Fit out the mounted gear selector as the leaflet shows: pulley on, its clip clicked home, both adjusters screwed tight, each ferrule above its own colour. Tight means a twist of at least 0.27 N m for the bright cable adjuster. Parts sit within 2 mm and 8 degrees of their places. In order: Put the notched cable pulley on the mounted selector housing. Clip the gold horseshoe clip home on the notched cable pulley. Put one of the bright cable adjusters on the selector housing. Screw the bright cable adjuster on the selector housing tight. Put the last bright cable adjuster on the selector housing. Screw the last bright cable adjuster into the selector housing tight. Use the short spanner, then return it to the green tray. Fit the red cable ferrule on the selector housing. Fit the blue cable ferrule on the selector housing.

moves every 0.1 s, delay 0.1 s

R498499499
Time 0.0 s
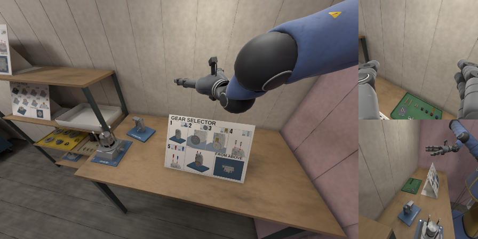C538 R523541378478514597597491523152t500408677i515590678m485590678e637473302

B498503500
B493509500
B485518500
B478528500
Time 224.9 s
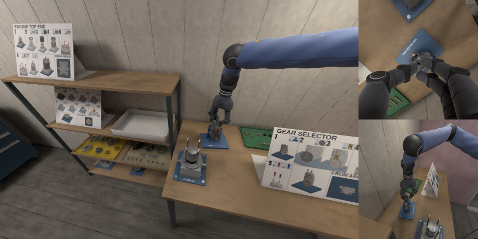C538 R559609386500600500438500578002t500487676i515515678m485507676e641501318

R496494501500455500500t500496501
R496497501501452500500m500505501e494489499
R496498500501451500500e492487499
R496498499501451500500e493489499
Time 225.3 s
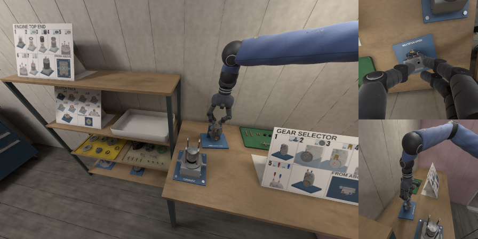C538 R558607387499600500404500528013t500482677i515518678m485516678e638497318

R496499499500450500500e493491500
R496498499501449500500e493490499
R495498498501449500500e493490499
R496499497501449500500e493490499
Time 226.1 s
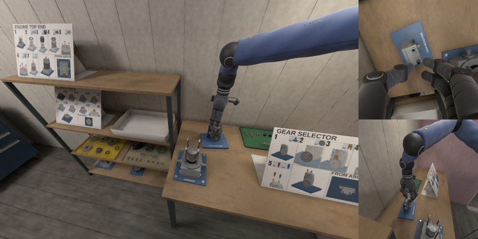C538 R556607386500600499464499407014t500481677i515518678m485517678e632486316

R499499496501449500500e493486495
R499498496501449500500e493487495
R499499496500449500500e494489496
R501499496500449500500e494489496
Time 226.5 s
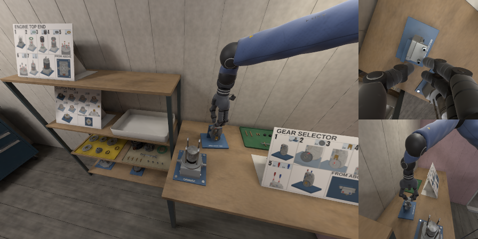C538 R556607385500600500538500407014t500481677i515518678m485517678e629480314

R501500497501448500500t500506500i500494500m500496501e494489496
R501503497501449500500
R502505498500450500500i500494499m500496500
R502506498500456500500t500506500i500494500m500494500
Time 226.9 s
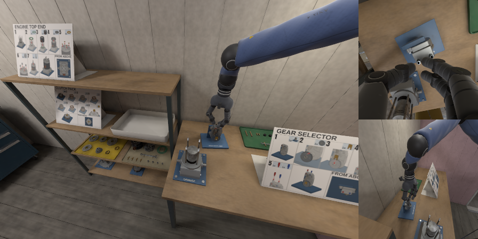C538 R557608384500600500591500458007t500485677i515514679m485515679e626475312

R501506499500465500500t500506500i500494500m500494500e504508503
R500503499501479500500t500502500i500495500e509513504
Rt500502499i500497499m500499499
Rt500505497i500495497m500498498
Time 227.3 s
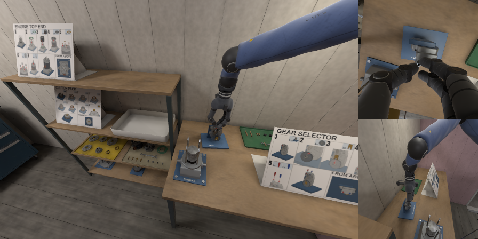C538 R558610383500600500600500508000t500489677i515511679m485509679e627475312

Rt500509495i500493496m500496497
R498500499499502500500t500510496m500495498
R498500499499512500500i500492497
R498500500500525500500t500507497
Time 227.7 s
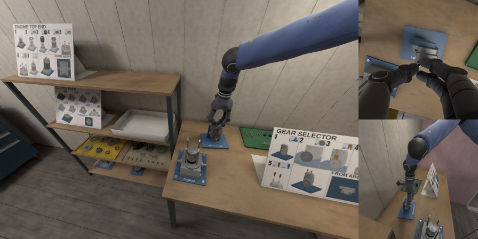C538 R558610383500600500600500509000t500490676i515511678m485506676e627476312

R498500500500537499500
R497500500500545499500e506514506
R497500501500550500500
R497499501500551500500e507515506
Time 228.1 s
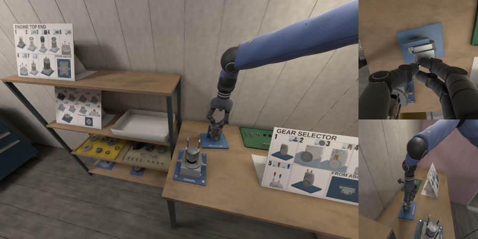C538 R557610384500600500592500461000t500490676i515510678m485505676e629480314

R498500502499552500500
R498500502499552500500
R498500502500552500500e506516506
R499500502500553499500
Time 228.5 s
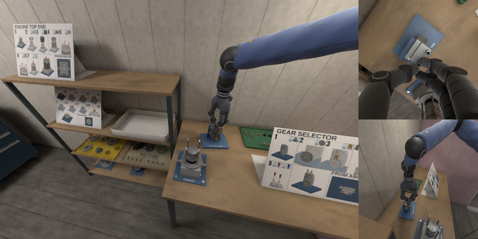C538 R556610385500600500542500409000t500490676i515510678m485505676e633486316

R500499502499552499500
R500500502499553500500e506516505
R501500502500553500500
R502499501500553500500
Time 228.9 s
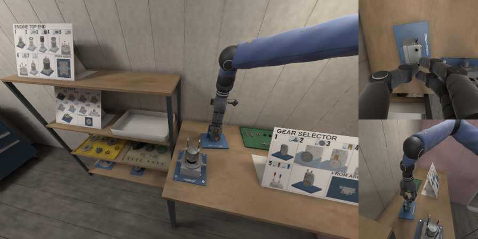C538 R556610386500600500469500405000t500490676i515510678m485505676e634492318

R502500501499553500500e507516504
R502500501499553500500
R502500500499553499500
R502499499500552499500e506514503
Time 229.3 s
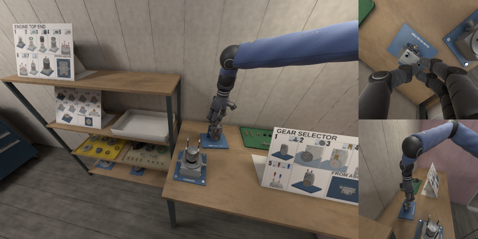C538 R557610387499600500412499453000t500490676i515511679m485505676e637497319

R502499499500550500500i500491496
R502499498500550500500e507513501
R502500498500549500500
R501499498500548500500t500505498i500492496e505510501
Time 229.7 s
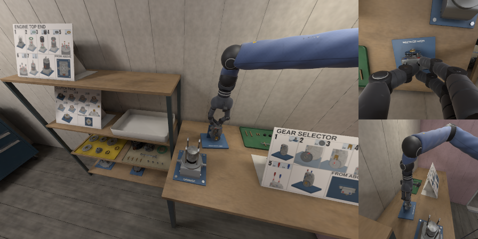C538 R558610387500600500403500525000t500491676i515511679m485505676e640502319

R501500498499544500500t500502500i500497499m500499500e500494497
R500499498499535500500t500499500i500501500m500501500e495482495
R499497498500521500500t500498500i500502500m500502500
R499495499t500497500i500503500m500504500
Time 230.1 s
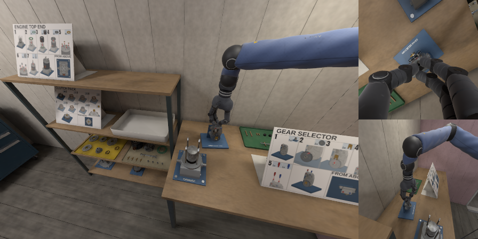C538 R559610386500600500436500577000t500490676i515512679m485505676e640500319

R499494500500492500500t500496499i500504500m500505500e499495498
R498491500500478500500t500493500i500505500m500508501e495490498
R497491500501465499500m500508501e495489498
R496493501501456500500m500507502e494489499
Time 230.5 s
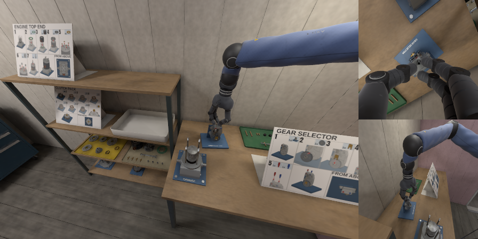C538 R559608386499600500431500572005t500485676i515515679m485510676e639496317

R495496501500451500500e493489500
R496498501500451500500e492490500
R496499500501450500500e492490499
R496499499501450500500m500501500e492490499
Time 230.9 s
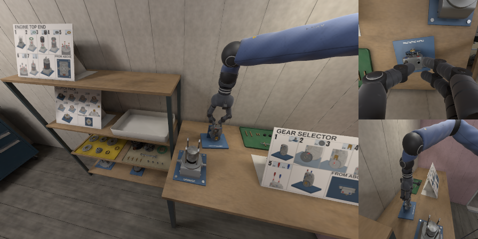C538 R558607387500600500401500512013t500481676i515518679m485516678e636491317

R495498498501450500500e492489499
R496498497500450500500e492489499
R496498498500450500500e492489498
R497499497501450500500e492489498
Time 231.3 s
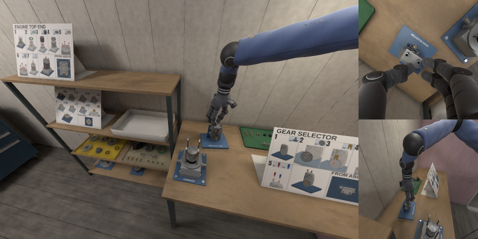C538 R557607387500600500418499442014t500481676i515518679m485517678e632486316

R496499496501450500500
R497499496501449500500
R498501497500450500500t500504500i500494499m500495500e492489497
R499504497500450500500
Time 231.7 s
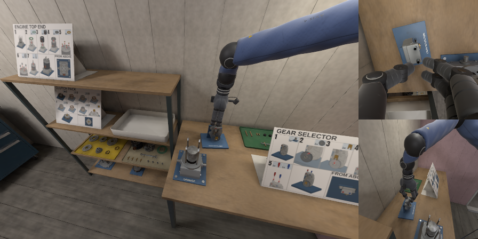C538 R556607386500600500478500402014t500481676i515518679m485517678e629480314

R499505496501452500500i500494500m500495500
R499506496501459500500t500504500i500495500m500495500e495494499
R500505497500470500500t500504500i500496500m500495500e495495500
R499502498500483500500t500504500i500495500m500495500
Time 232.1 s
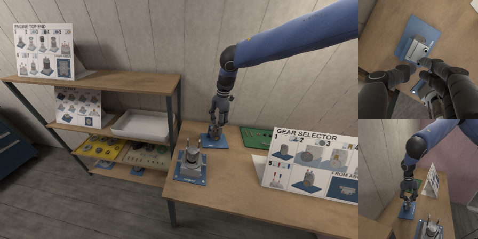C538 R556610384500600500545500411004t500486676i515512678m485512678e625476313

R499500499t500499500i500499500m500499500
Rt500502499i500497499m500498499
Rt500506497i500494497m500497498
R499500500500503500500t500508496i500493496m500495497
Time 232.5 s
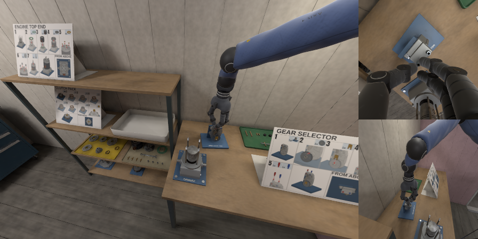C538 R556610384500600500558500418000t500487676i515511679m485508678e625475313

R498500500500513500500t500506497i500494497m500497498
R498499501500525500500t500503499i500496498m500499500
R499499502500538500500t500501500i500496499m500502501e507513505
R499499502500547500500t500503500i500495499m500501501
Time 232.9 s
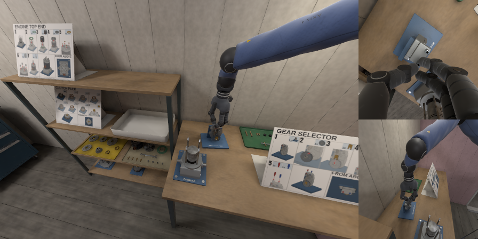C538 R556610385500600500542500409000t500489675i515510678m485505676e626477314

R499499502500549499500t500504499i500494498m500499500
R499499502499550499500t500506498i500493497m500498499e507516507
R500500502499551500500t500506497i500492497m500497499
R500499502500550500500e508515504
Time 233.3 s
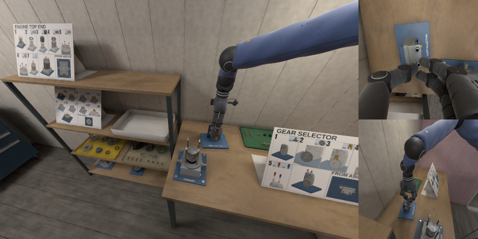C538 R556610386500600500472500404000t500489676i515510678m485505676e629483316

R501499501500550500500t500506497
R501499501500550500500t500506498e508515504
R502499501499550500500
R502500500499550500500e508515504
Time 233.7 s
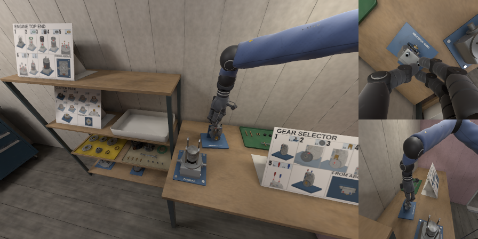C538 R557610387499600500415500448000t500490675i515510678m485504676e633488317

R502500499500550500500
R502499499500550499500
R502499498500550500500e507514502
R502500498499550500500
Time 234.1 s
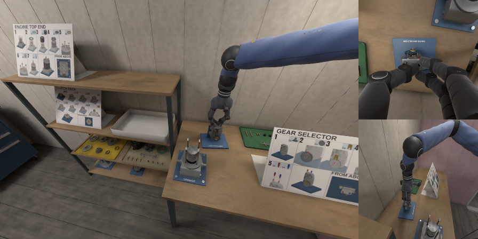C538 R558610387500600500402500519000t500490676i515510678m485504676e637495318

R501500498500546500500e503504500
R501500499500538500500i500491496m500498499e497493498
R500499499500527499500
R500500498500513500500
